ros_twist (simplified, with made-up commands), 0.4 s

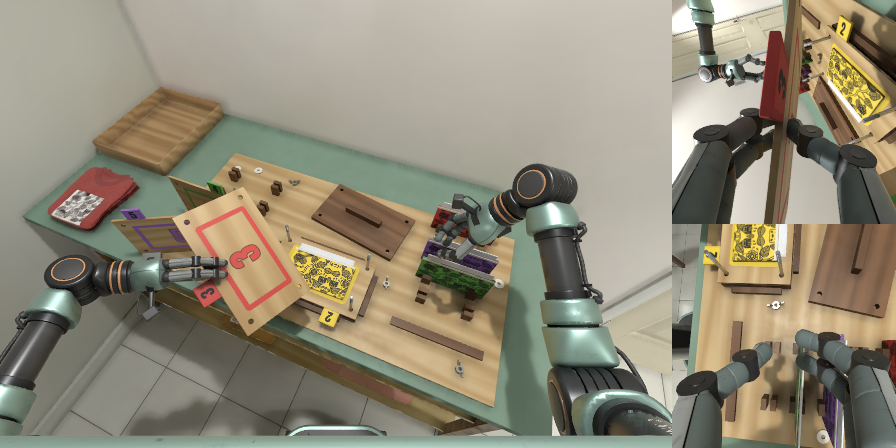R 504 -235 1028, 8 44 -89, 96 -28 -6, 20, tips 0 -19 145, 12 18 146, -12 18 146. L 428 228 1062, 21 -95 -23, 28 29 -92, 0, tips 0 8 144, 12 -8 146, -12 -8 146. Base. Head 0 54. Camera 125 -1 1641, 58 0 -81, 0 -100 0

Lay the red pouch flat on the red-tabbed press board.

right_twist: {linear: {x: 0.000, y: 0.000, z: 0.000}, angular: {x: 0.00, y: 0.00, z: 0.00}}
right_gripper: {position: 0.020}
right_thumb: {thumb_x: 0.000, thumb_y: 0.000, thumb_z: 0.000}
right_index: {index_x: 0.000, index_y: 0.000, index_z: 0.000}
right_middle: {middle_x: 0.000, middle_y: 0.000, middle_z: 0.000}
left_twist: {linear: {x: 0.000, y: 0.000, z: 0.000}, angular: {x: 0.00, y: 0.00, z: 0.00}}
left_gripper: {position: 0.000}
left_thumb: {thumb_x: 0.000, thumb_y: 0.000, thumb_z: 0.000}
left_index: {index_x: 0.000, index_y: 0.000, index_z: 0.000}
left_middle: {middle_x: 0.000, middle_y: 0.000, middle_z: 0.000}
cmd_vel: {linear: {x: 0.004, y: -0.096}, angular: {z: 0.372}}
head: {pan: 0.00, tilt: 0.00}
